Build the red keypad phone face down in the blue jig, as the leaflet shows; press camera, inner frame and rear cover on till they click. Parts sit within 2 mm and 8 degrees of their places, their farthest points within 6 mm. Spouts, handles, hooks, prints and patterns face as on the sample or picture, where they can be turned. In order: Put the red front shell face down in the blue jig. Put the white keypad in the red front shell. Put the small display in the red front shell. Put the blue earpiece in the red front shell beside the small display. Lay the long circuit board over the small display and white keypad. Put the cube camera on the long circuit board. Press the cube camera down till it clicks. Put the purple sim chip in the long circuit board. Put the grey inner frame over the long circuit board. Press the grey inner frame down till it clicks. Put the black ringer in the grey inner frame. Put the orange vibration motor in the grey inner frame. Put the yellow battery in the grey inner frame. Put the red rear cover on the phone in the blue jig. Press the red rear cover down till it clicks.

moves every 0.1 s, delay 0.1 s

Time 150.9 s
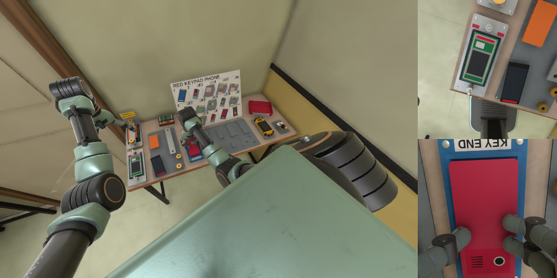C555 R475670362500600501406500465030t500476644i512522645m488522646e521621298 L400621339500600500582500557126t500575645i512426647m488426647e431590272 E465555

Rt500496502i500505502
Ri500506502m500506502
R502512499t500494502i500508502m500509502
R502508499t500493503i500509503
R502503499t500492503i500510503m500510503
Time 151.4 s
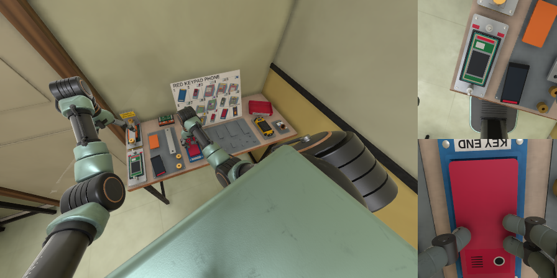C555 R475670362500600501406500465030t500476645i512523645m488522646e521621298 L400621339500600500582500557126t500575645i512426647m488426647e431589271 E465555

R502498498i500510503m500510503
R502494498t500492502i500509502m500508502
R501489497t500499500
R501487498t500503498i500498499m500499499
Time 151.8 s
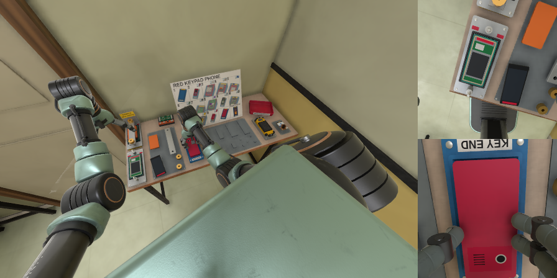C555 R476669360500600500406500465047t500468647i512532648m488532648e522621296 L400621338500600500582500557126t500575645i512426647m488426647e431589269 E465555

Rt500504498i500495498m500495498
R500497499
Ri500497499m500496499
Ri500498500
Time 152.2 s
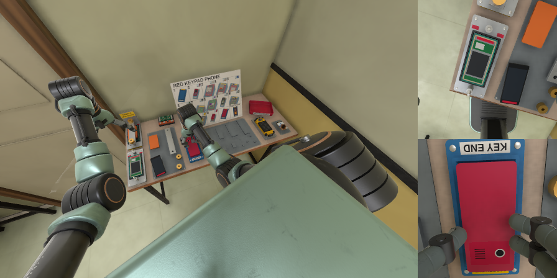C555 R476666360500600500406500465039t500472645i512528647m488528647e522621296 L400621338500600500582500557126t500575645i512426647m488426647e432590270 E465555

hold
R503498498t500496500i500504500m500504500
R513490497502500501500t500487500i500513500m500513500
R526482495504500501500t500479500i500521500m500521500
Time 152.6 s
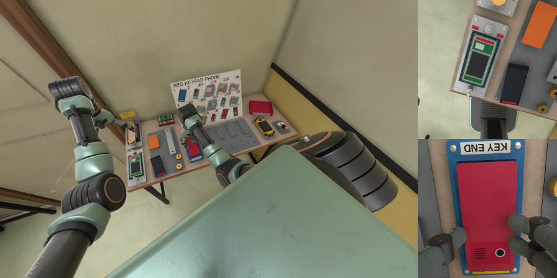C555 R477665360500600500406500465042t500470645i512529647m488529647e522621296 L400621338500600500582500557126t500575645i512426647m488426647e432590270 E465555

R536476494506500502500t500475500i500526500m500526500
R541473494507500502500t500475500i500525500m500525500
R539474494506500502500t500473499i500527499m500527499
R532478495505500502500t500481500
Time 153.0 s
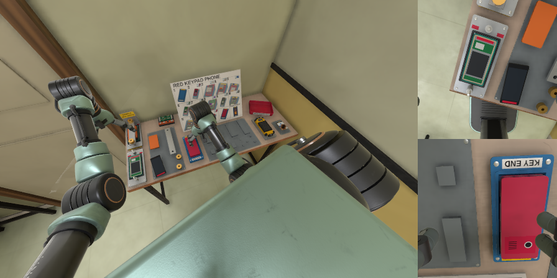C555 R491655358497600509406500465101t500440646i512558647m488558647e534625292 L400621338500600500582500557126t500575645i512426647m488426647e431590270 E465555

R519487496503500501500t500490500m500511499
Rt500497500i500504500
R500499499
hold
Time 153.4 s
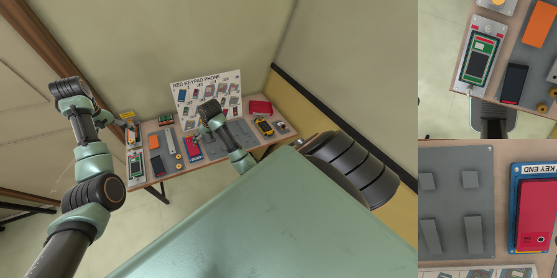C555 R498651357495599513406500465126t500426646i512574646m488574646e544626292 L400621338500600500582500557126t500575645i512426647m488426647e431590270 E465555

hold
hold
hold
hold
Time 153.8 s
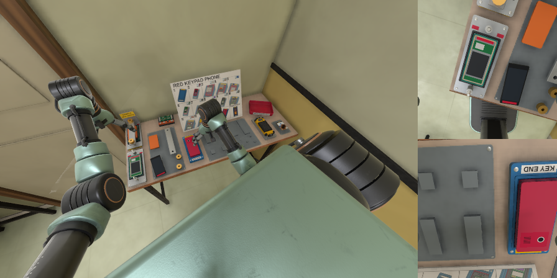C555 R498651357495599513406500465126t500425646i512574647m488574646e544626292 L400621338500600500582500557126t500575645i512426647m488426647e431590270 E465555

hold
hold
hold
hold
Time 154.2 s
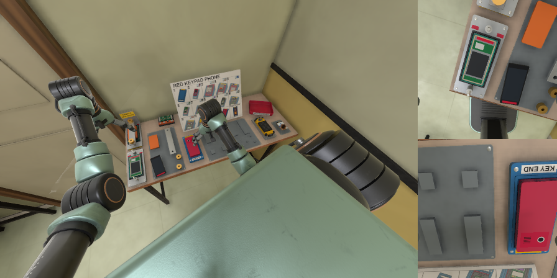C555 R498651358495599513406500465126t500425646i512574647m488574646e544626292 L400621338500600500582500557126t500575645i512426647m488426647e431590270 E465555

hold
hold
hold
hold
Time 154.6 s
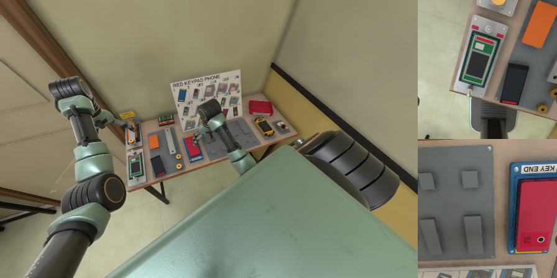C555 R498651358495599513406500465126t500425646i512574647m488574646e544626292 L400621338500600500582500557126t500575645i512426647m488426647e431590270 E465555

done
